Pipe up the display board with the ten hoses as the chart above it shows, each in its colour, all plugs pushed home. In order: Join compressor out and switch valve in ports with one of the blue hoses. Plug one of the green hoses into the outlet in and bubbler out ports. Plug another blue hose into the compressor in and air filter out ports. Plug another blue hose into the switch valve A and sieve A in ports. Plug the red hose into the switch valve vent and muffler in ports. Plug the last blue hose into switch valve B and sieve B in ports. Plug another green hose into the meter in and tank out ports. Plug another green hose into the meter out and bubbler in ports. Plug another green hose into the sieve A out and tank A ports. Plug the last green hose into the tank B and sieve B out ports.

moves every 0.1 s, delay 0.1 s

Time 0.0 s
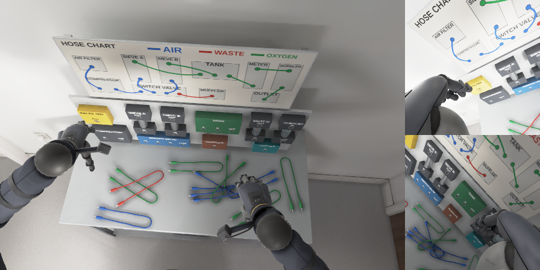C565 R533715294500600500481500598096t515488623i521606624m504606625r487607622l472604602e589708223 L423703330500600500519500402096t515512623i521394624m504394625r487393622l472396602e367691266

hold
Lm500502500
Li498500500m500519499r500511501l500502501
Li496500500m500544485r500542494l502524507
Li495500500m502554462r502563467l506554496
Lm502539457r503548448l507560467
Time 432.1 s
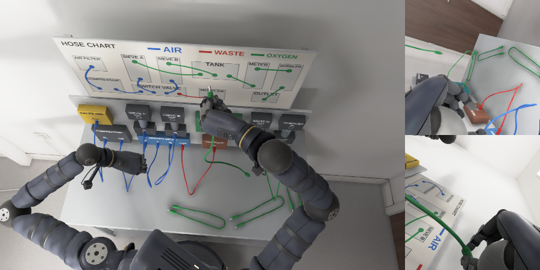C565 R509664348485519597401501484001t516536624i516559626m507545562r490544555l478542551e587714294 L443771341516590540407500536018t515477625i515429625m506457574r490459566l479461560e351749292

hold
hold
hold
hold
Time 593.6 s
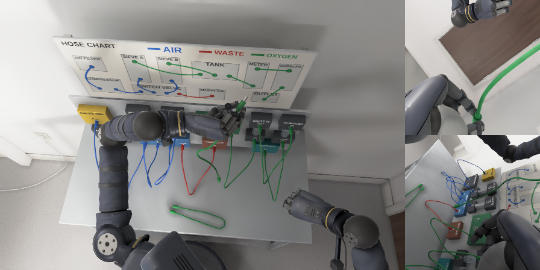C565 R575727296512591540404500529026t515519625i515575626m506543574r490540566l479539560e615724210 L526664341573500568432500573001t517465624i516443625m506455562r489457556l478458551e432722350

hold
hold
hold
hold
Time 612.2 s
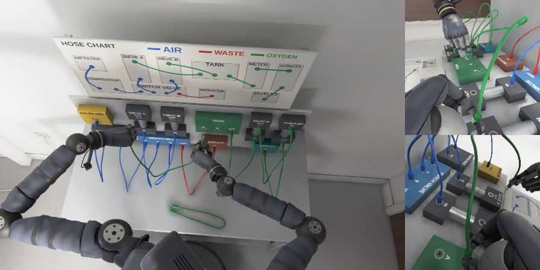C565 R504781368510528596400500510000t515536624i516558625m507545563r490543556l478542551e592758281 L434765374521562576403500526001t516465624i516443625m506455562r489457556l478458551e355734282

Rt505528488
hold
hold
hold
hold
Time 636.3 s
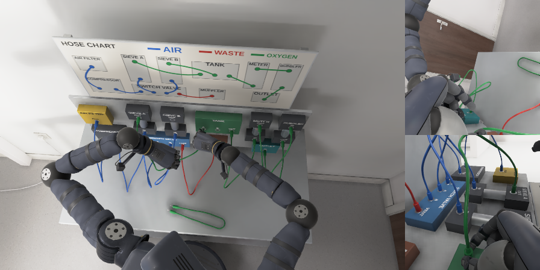C565 R503792381501564577400500501001t515536624i516558625m507545563r490543556l478542551e580738290 L474771346525591534420500560019t515477624i515430625m507456574r490460566l479461560e375756326

hold
hold
hold
hold
R501500500
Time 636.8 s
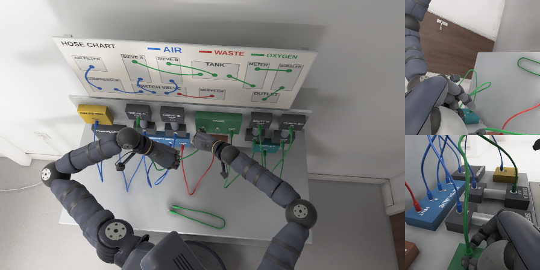C565 R503792381501564577400500501001t515536624i516558625m507545563r490543556l478542551e580738291 L474771346525591534420500560019t515477624i515430625m507456574r490460566l479461560e375756326

R501500500501499500500
R502500503
R503501507
R503501509
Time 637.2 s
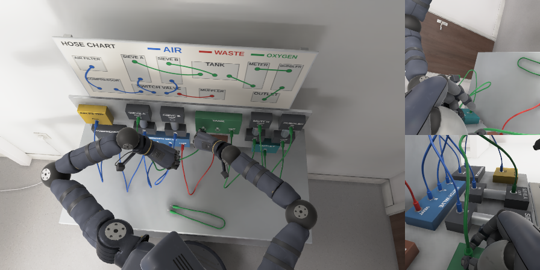C565 R504792382500564577400500500001t516536624i516558625m507545563r490543556l478542551e580739290 L474771346525591534420500560019t515477624i515430625m507456574r490460566l479461560e375756326

R503500510
R503501511
R505500513
R505501514t501528487
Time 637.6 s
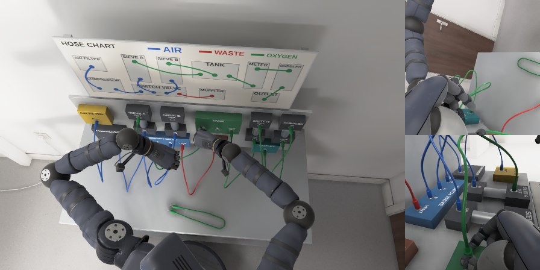C565 R504792384499564577400500499000t518536624i516558625m507545563r490543556l478542551e579744291 L474770345525591534420500560019t515477624i515430625m507456574r490460566l479461560e375756326

R505502514
R505501514t501529486i505472486
R504501509 L501502504
R503501504
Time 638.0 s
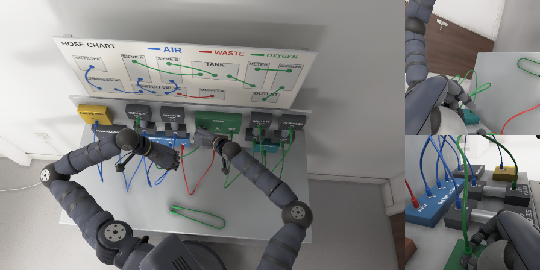C565 R504791385499564577400500499000t518536624i517558625m507545563r490543556l478542551e579745292 L474770345525591534420500560019t515477624i515430625m507456574r490460566l479461560e375756326

R500501499e501490499
R500501497e501490499
R500500497e500492499
hold
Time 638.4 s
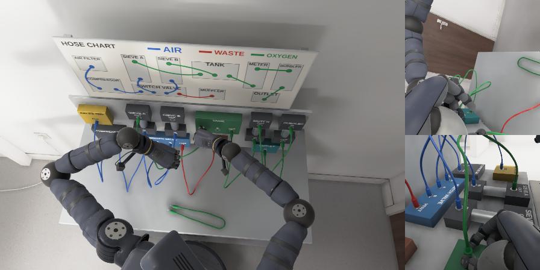C565 R504792385500563577400500500000t516536624i517558625m507545563r490543556l478542551e579742291 L474771346525591533420500560019t515477624i515430625m507456574r490460566l479461560e375755326

hold
R500500498
hold
Rt503522491i503477490
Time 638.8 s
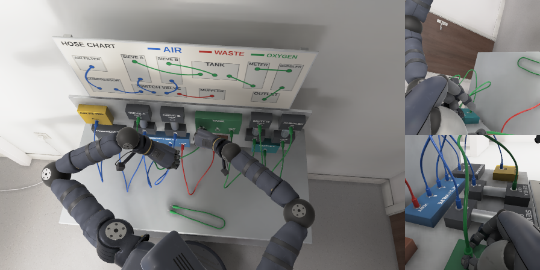C565 R504792384500563577400500500000t516536624i517559625m507545563r490543556l478542551e579741291 L474771346525591534420500560019t515477624i515430625m507456574r490460566l479461560e375756326

Rt501508498i501492498
Rt500499500i500501500
Rt500498500i500502500
Rt500497499i500503499
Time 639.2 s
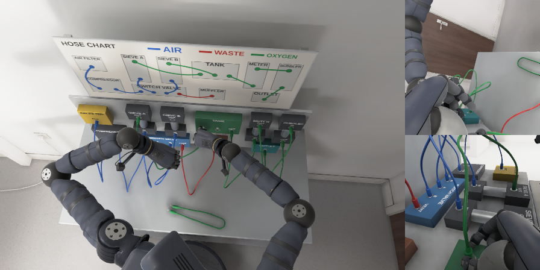C565 R504792384500563577400500500004t515534624i517561626m507545563r490543556l478542551e579741291 L474771346525591534420500560019t515477624i515430625m507456574r490460566l479461560e375756326

Rt501496500i500503500
Rt500490500i499509500m500500502r500498504l500499502
Rm500498507r500499504l501498505
Ri499505500m500499509r500498507l500499504
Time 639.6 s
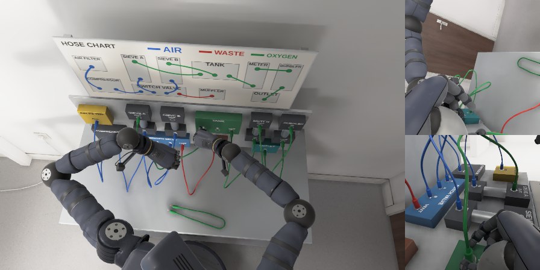C565 R504792384500563577400500500016t515526624i516569626m507544566r490541559l478540554e579741291 L474771346525591534420500560019t515477624i515430625m507456574r490460566l479461560e375756326

hold
Rm500501504r500501503l500500502
Rr500500502
R500499500m500500502r500500502
R500497499l501500502
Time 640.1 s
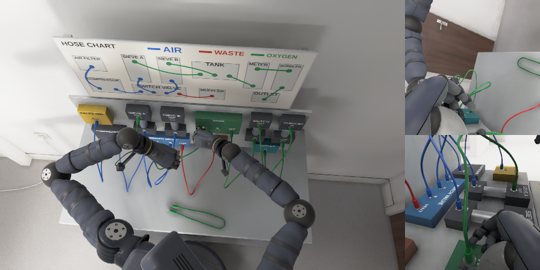C565 R504792384500563577400500500019t515524624i516570626m507544573r490541564l478540557e579741291 L474771346525591534420500560019t515477624i515430625m507456574r490460566l479461560e375756326

R500493497r500500501
R500487493
R501480490l500499501
R504474486499500500500
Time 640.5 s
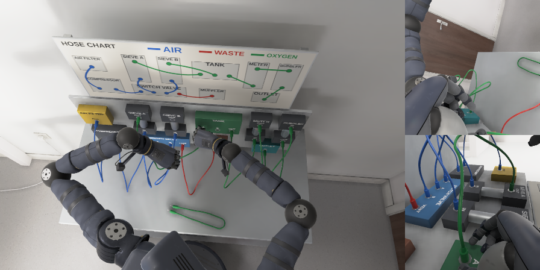C565 R504788382500563577400500500019t515523624i516570626m507543574r490541566l479540559e581736290 L474771346525591534420500560019t515477624i515430625m507456574r490460566l479461560e375756326

R508470481499500501500e514477486
R518470475497502503500e522479479
R527474470494503506500e530487472
R537480466492504508500e537499465
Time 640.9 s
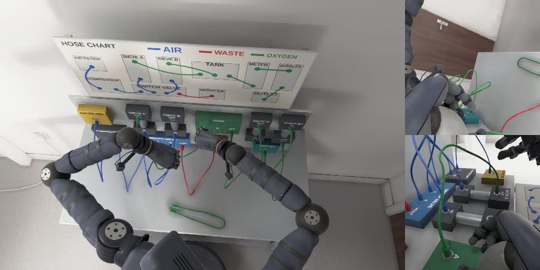C565 R508777375500565576400498501019t515523624i516570626m507543574r490541566l478539560e586729284 L474771346525591533420500560019t515477624i515430625m507456574r490460566l479461560e375756326

R545485463490505510500e541507458
R550491460489505510500e541513453
R551494458490504509500e537515450
R550496456491504507500e532514447
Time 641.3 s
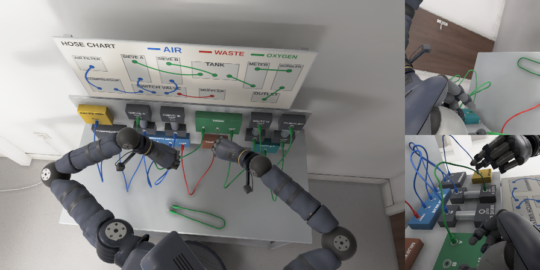C565 R528770357495575566402485510019t515523624i516570626m507543574r490541566l478539560e607732261 L474771346525591533420500560019t515477624i515430625m507456574r490460566l479461560e375756326

R548497454492504505500e527512444
R546498453492504502500e521508444
R544499451492504500500e516506443
R541500449492504498500e511505443
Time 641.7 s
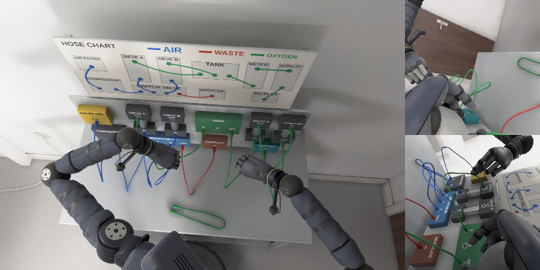C565 R546769339494581559403480517019t515523624i516570626m507543574r490541566l478539560e616735243 L474771346525591533420500560019t515477624i515430625m507456574r490460566l479461560e375756326

R539502447493504496500e506506443
R536503445492503495500e502506443
R533503445491503494500
R527503450492503493500
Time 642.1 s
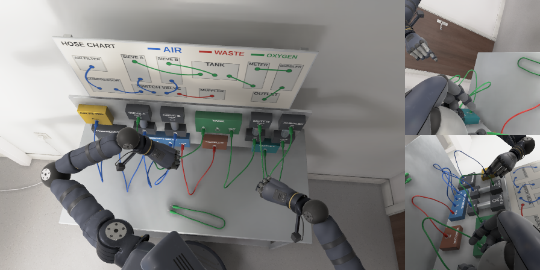C565 R564769316501586550404487524019t515523624i516570626m507543574r490541566l478539560e619738217 L474771346525591533420500560019t515477624i515430625m507456574r490460566l479461560e375756326

R522503457493502493500
R516502469494501494500
R511501480496501496500
R505501491
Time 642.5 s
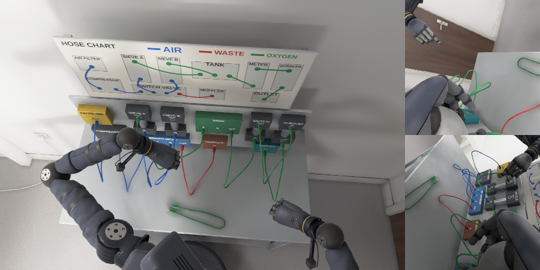C565 R574770297511590542404499528019t515523624i516570626m507543574r490541566l478539560e616742199 L474771346525591534420500560019t515477624i515430625m507456574r490460566l479461560e375755326

hold
R501500500499500500500
hold
R500500500
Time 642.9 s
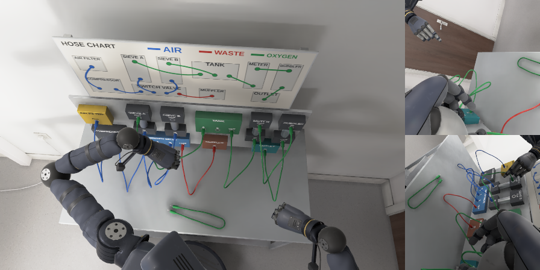C565 R575771295512591540404500529019t515523624i516570626m507543574r490541566l478539560e616742198 L474771346525591534420500560019t515477624i515430625m507456574r490460566l479461560e375755326

B500500501
B500500511
B500500528
B500500542
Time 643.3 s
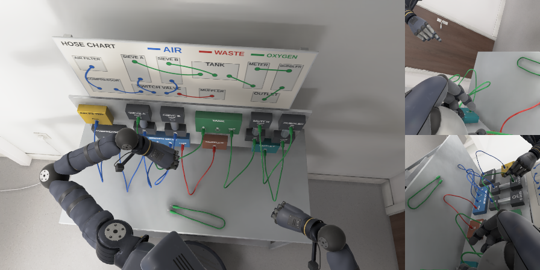C565 R573771298511591541403500525019t515523624i516570626m507543574r490541566l478539560e617742203 L471771346524591534418500557019t515477624i515430625m507456574r490460566l479461560e372756322

B500500545
R498500501 B500500536
B500500518
R502500498
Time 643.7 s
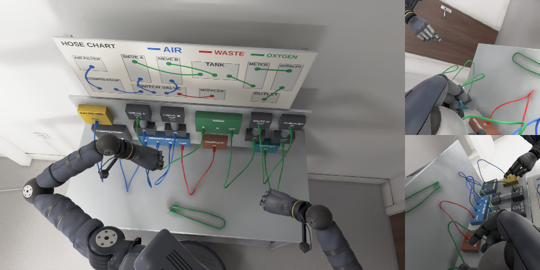C565 R565771308507591541401500515019t515523624i516570626m507543574r490541566l478539560e619742217 L458771345520591537412500548019t515477624i515430625m507456574r490460566l479461560e363755312

hold
R502500499
hold
hold
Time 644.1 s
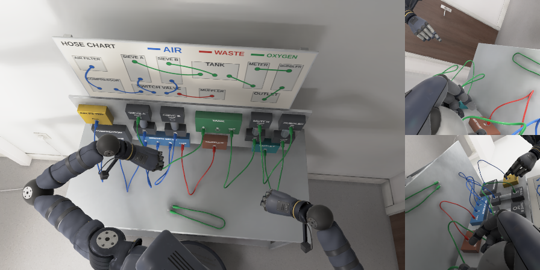C565 R566771307507591542401500515019t515523624i516570626m507543574r490541566l478539560e619742217 L459771344520591537412500548019t515477624i515430625m507456574r490460566l479461560e363755311

hold
hold
hold
R495505500501497500500i500498499
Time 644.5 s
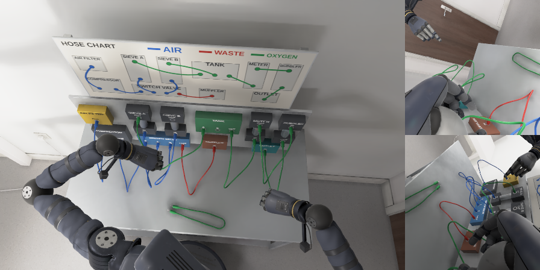C565 R565771308507591542401500515019t515523624i516570626m507543574r490541566l478539560e619742217 L459771344520591537412500548019t515477624i515430625m507456574r490460566l479461560e363755311

R486512501502494500500t500507499i500491498m500500499r500500499l501500499
R474521501503489500500t500502500i500497500m499500500r500500501l501500500
R464529501504485500500t500507499i500494499m500500499r500500499
R456537502505481500500t501517495i502484495m500500497r500500497l500501498
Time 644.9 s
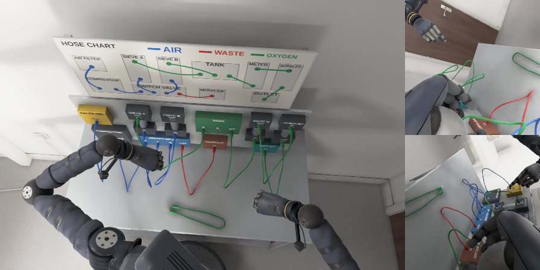C565 R555779308500589546400500500012t515528623i516565625m506543574r490540566l479539559e620742222 L459771344520591537412500548019t515477624i515430625m507456574r490460566l479461560e363755311

R451542502506478501500t500501500i500499500m500500501r500499500l500501500
R448544502506476501500t500493502i499508502m500500502r500500502l500500501e498507548
R447545503506476502500t499489503r500500502e495511554
R447545503506476503500e490517557
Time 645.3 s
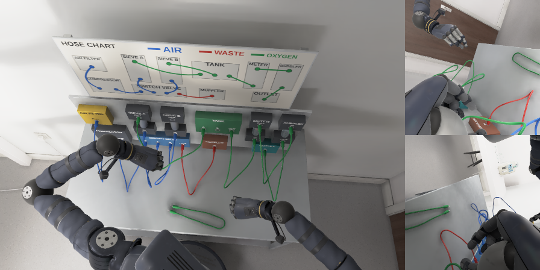C565 R535795309485585550404500471010t515529624i516564625m506543574r490540566l479539559e620744236 L459771344520591537412500548019t515477624i515430625m507456574r490460566l479461560e363755311

R448545503506476503500
R448544504506476503500
R448545504505477504500
R448545504505477505500e467540549
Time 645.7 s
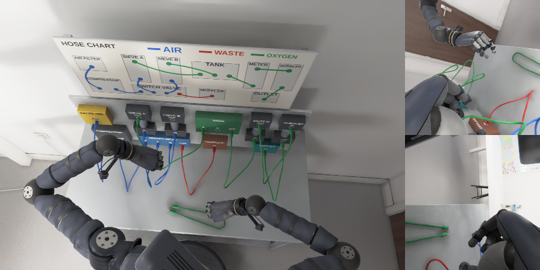C565 R509817311461580546423500436014t515526624i515566625m506543575r490540566l479539560e610759267 L459771344520591537412500548019t515477624i515430625m507456574r490460566l479461560e363756312

R448544504505477505500e461540545
R448544505504477505500
R449544505504477505500
R453539504503479505500
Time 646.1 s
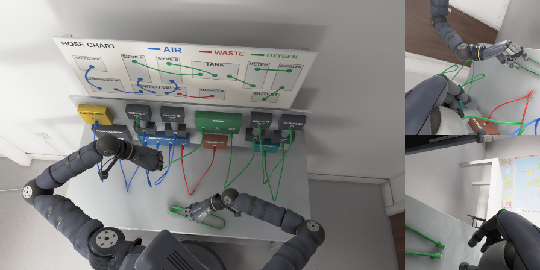C565 R488834312443574536446499416014t515526624i515566625m506544575r490540566l479539560e597773281 L459771344520591537412500548019t515477624i515430625m507456574r490460566l479461560e363756311

R461533504503482504500e454530521
R472524503502487503500e465518515
R483515501501492502500
R492507500
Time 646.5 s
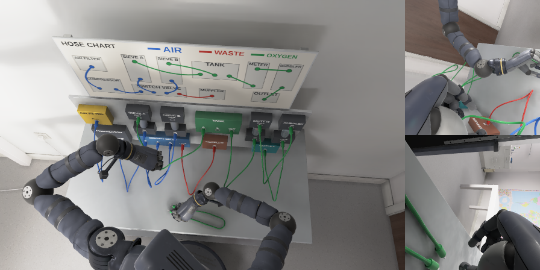C565 R473846313432569523468500405014t515526624i515566625m506544575r490540566l479539560e577787290 L458771345520591537412500548019t515477624i515430625m507456574r490460566l479461560e363756311

R498502500
hold
hold
hold
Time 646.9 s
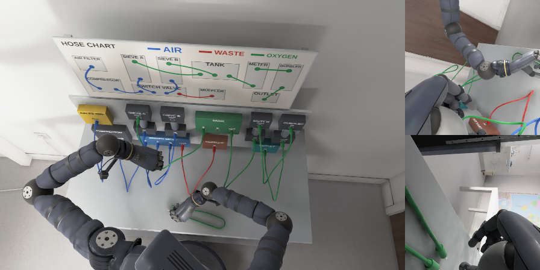C565 R471848313431569522469500405014t515526624i515566625m506544575r490540566l479539560e575788290 L458771344520591537412500548019t515477624i515430625m507456574r490460566l479461560e363756311

hold
hold
R501500500
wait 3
R499505500
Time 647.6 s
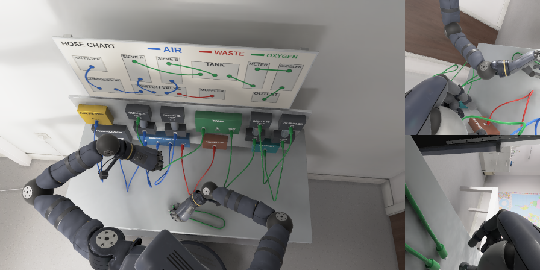C565 R472848313431569522469500405014t515526624i515566625m506543575r490540566l479539560e575788290 L459771344520591537412500548019t515477624i515430625m507456574r490460566l479461560e363756311

R498511499
R496517498500501499500
R496520497
R497518498
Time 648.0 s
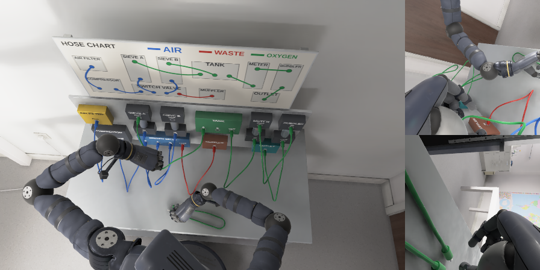C565 R471852313432570522469500405014t515526624i515566625m506544575r490540566l479539560e573791289 L459771344520591537412500548019t515477624i515430625m507456574r490460566l479461560e363756311

R499514498
R499509497
R498505493e500500499
R496502489e502499499
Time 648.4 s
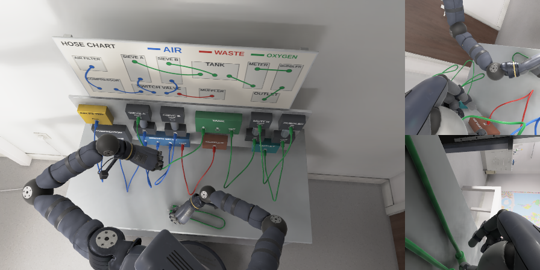C565 R470859311432570523468500405014t515526624i515566625m506543575r490540566l479539560e571794288 L459771344520591537412500548019t515477624i515430625m507456574r490460566l479461560e363756311

R496502488e502500499
R497503491
R500504497t501501500
R501505500500500500500
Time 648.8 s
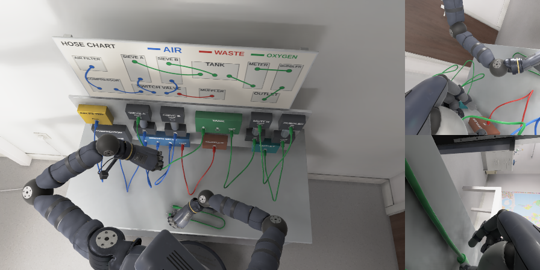C565 R468859307432570523468500405015t514525624i515566625m506543575r490540566l479539560e571794288 L459771344520591537412500548019t515477624i515430625m507456574r490460566l479461560e363756311

R501504502
R500501503
hold
R500501501
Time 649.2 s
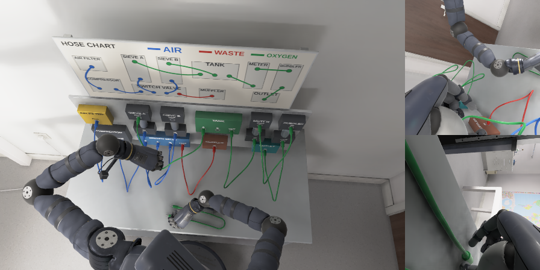C565 R469861308432570523468500405014t515527624i515567625m506544575r490540566l479539560e571795287 L459771344520591537412500548019t515477624i515430625m507456574r490460566l479461560e363756311

hold
R500501501500499500500t501503500i500497500
R501502504500493500500t500504500i500496500
R502503506500487500500
R502503505500489500500t501504500i501495500
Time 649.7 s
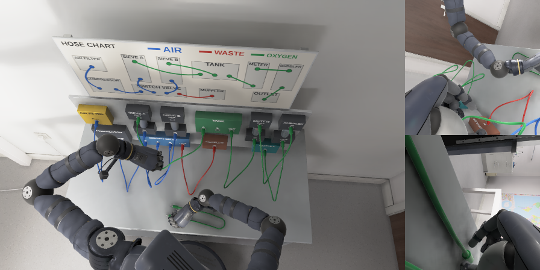C565 R469861308431569520472500404011t514529624i515566625m506543574r490540566l479539560e569795288 L459771344520591537412500548019t515477624i515430625m507456574r490460566l479461560e363756311

R501503503i501494500
Rt501503500i501493499
Rt501504500i501491499
Ri501491499
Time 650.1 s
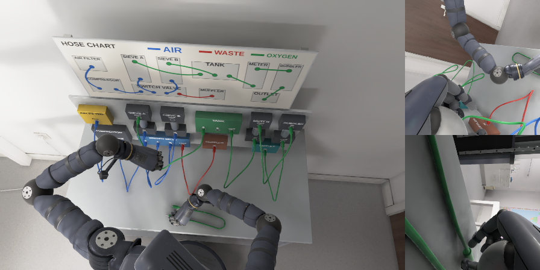C565 R469861309429569513482499402007t514532624i515566626m506543574r490540566l479539560e566795289 L459771344520591537412500548019t515477624i515430625m507456574r490460566l479461560e363756311

R501502502t500504500i501492499
R501500502t500504500i501491499
R501495502t500499500i501495499
R501487501t502511496i503485495m500500498r500500499l500500499
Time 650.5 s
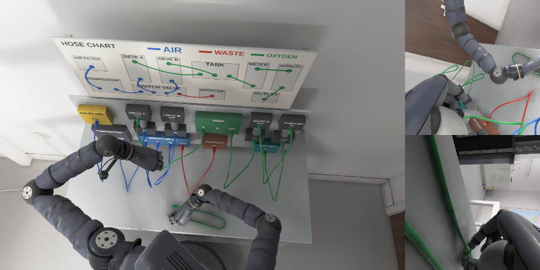C565 R469860309429569513482499402002t515535625i515561627m506543574r490540566l479539560e566795290 L458771344520591537412500548019t515477624i515430625m507456574r490460566l479461560e363756311

R500478500t503522491i504478491m500500497r500500497l501500497e508486506
R500468500t502516494i502486495m500500497e510481508
R500459500501500501500m500500497r500500497l501500497e513480507
R502451501501501502500t501514495m500500497r500500497e518478504
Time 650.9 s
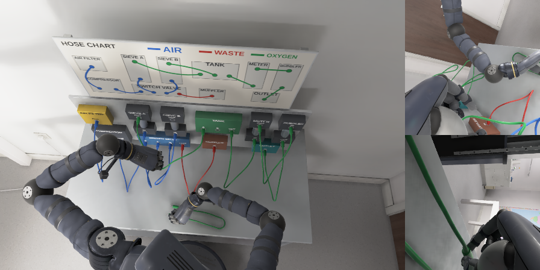C565 R469849309429569514481500402000t515536624i516558626m507544571r490540563l479539557e571788292 L459771344520591537412500548019t515477624i515430625m507456574r490460566l479461560e363756311

R505445502500503503500t502516494i503485494m500500497r500500497l500500498e521476502
R510440504500506505500t502519493i503482493m500500497r500500497l500500498e526474498
R514438506501509506500t502522492i503479491m500500497r500500497l500501498e530474493
R518436508502512506500t502524490i504476489m500500497l500501498e534472488
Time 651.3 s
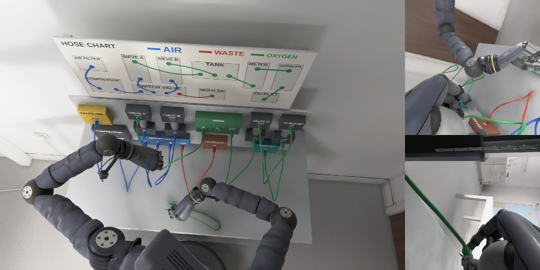C565 R472825311427565519475500403000t515536624i516559626m507544568r490540560l479539554e582777292 L458771345520591537412500548019t515477624i515430625m507456574r490460566l479461560e363756311

R521436510502514506500t503527488i505473487m500500497r500501498l500501498e534473484
R522435510502515506500t504529486i506470485m500500497l500501498e533473481
R522436510503515506500m500501498e530472480
R521436511503515506500r499501499l500501499e527471480
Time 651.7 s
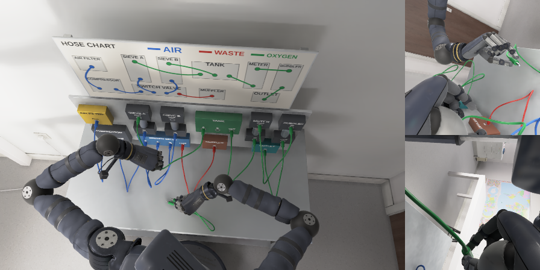C565 R481797316428558537455501411000t515537624i516558626m507544564r490541557l478541552e596764284 L459771344520591537412500548019t515477624i515430625m507456574r490460566l479461560e363755311

R521436511503515506500m500501499e525470479
R521436510504515506500e521469479
R521436510505515506500r500502499e519468478
R521436511505515505500t503526489i505473488e514468480
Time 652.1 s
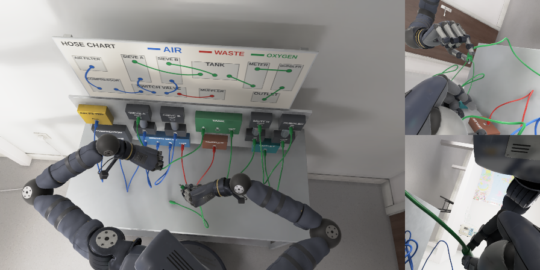C565 R489772320433551554438501422000t515537624i516558626m507545563r490541556l478542551e604754278 L459771344520591537412500548019t515477624i515430625m507456574r490460566l479461560e363755311

R520436511504515505500t503527487i505472486e512467480
R520436511505515504500t503526488i505473487e510467480
R520436511505515504500t502518493i503481492e507466480
R520436511506515504500t502512496i502486495e504467481
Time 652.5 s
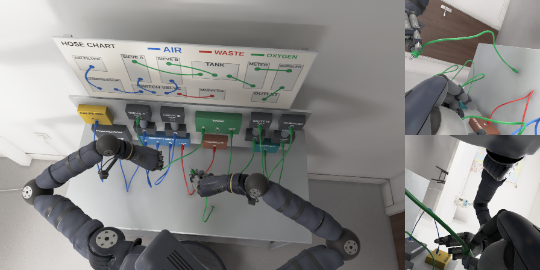C565 R499744326444542571422501438000t515537624i516559626m507545563r490543556l478542551e609739269 L459771344520591537412500548019t515477624i515430625m507456574r490460566l479461560e363755311

R520436511506515504500e501465481
R520436511506516503500
R520436511506516503500
R520436511506515502500
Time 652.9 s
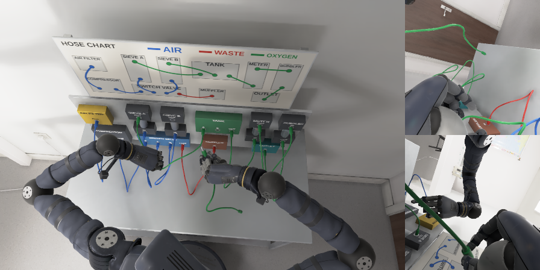C565 R509712332462532587408500460001t516536624i516559626m507545563r490543556l478542551e610721259 L459771344520591537412500548019t515477624i515430625m507456574r490460566l479461560e363756311

R519436512507515502500e490466488
R519436512507516502500t501515494i502484494e488465487
R519437511507515501500t502518493i503481493e486467491
R517443510506514501500t503521492i504478491e485471494
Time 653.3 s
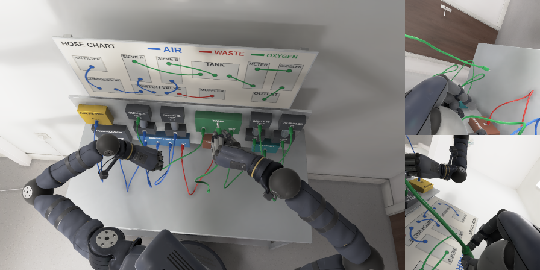C565 R517687337479524595402500479001t516536624i516559626m507545563r490543556l478542551e606710256 L459771345520591537412500548019t515477624i515430625m507456574r490460566l479461560e363756311

R514452509505512501500t503524490i505475489e485475496
R511466507504509500500t503526488i504473487e488482497
R507478505503506500500t503524489i504474488
R504489502t501516494i503482493
